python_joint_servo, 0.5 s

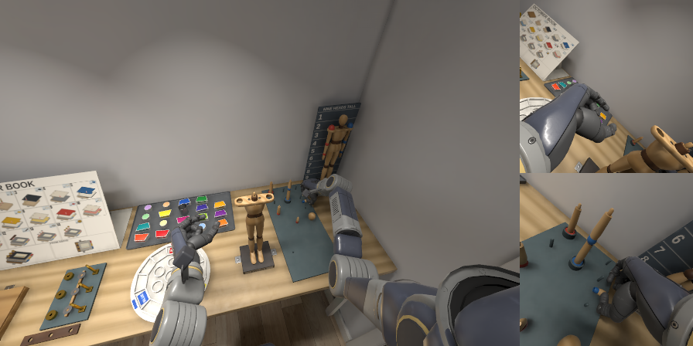R joints 20 37 4 49 23 -52 -38, 636 -345 823, 5 4 -100, 99 11 5, 11, tips 17 28 107, 17 66 108, 6 43 74, -10 40 66, -21 39 60. L joints 4 -21 -39 129 -51 -45 113, 428 49 1078, 72 -61 -34, -65 -76 0, 17, tips 15 -24 124, 15 -69 126, 6 -43 75, -10 -40 66, -22 -39 60. Torso joints 660. Base. Camera 114 -19 1526, 71 -16 -69, -21 -98 0
right.servo_j([0.342, 0.644, 0.068, 0.847, 0.397, -0.912, -0.661])
right.gripper.move(0.011)
right.move_thumb(0.017, 0.028, 0.107)
right.move_index(0.017, 0.066, 0.108)
right.move_middle(0.006, 0.043, 0.074)
right.move_ring(-0.010, 0.040, 0.066)
right.move_little(-0.021, 0.039, 0.060)
left.servo_j([0.072, -0.367, -0.680, 2.250, -0.886, -0.788, 1.971])
left.gripper.move(0.017)
left.move_thumb(0.015, -0.024, 0.124)
left.move_index(0.015, -0.069, 0.126)
left.move_middle(0.006, -0.043, 0.075)
left.move_ring(-0.010, -0.040, 0.066)
left.move_little(-0.022, -0.039, 0.060)
torso.move(0.660)
base.move(0.000, 0.000, 0.000)

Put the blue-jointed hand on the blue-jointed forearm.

right.servo_j([0.339, 0.624, 0.073, 0.820, 0.394, -0.858, -0.657])
left.move_little(-0.021, -0.039, 0.060)
